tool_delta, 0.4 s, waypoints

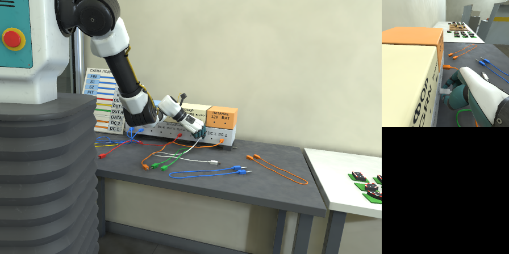R 63 330 1244, 28 82 50, 87 0 -49, 3, tips 10 37 123, 15 63 126, 7 45 62, -10 43 56, -22 42 51. Base. Camera 395, 1 23 97, 100 -6 0

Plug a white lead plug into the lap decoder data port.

R500500502500500500515t503489501i500507499m500499505r501497505l500497504 B500500500
